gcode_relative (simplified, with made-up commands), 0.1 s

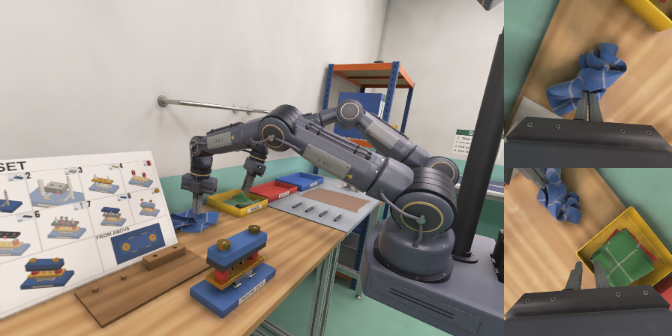R 647 39 111, 16 22 -96, 82 -57 0, 21. L 684 255 66, 6 1 -100, -88 -48 -5, 2. Base. Camera 45 832 406, 58 -79 -20, -79 -60 9

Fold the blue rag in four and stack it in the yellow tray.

T2 G91 G1 X-3.2 Y-0.3 Z0.1 A0.0 B0.0 C1.0 S0.0
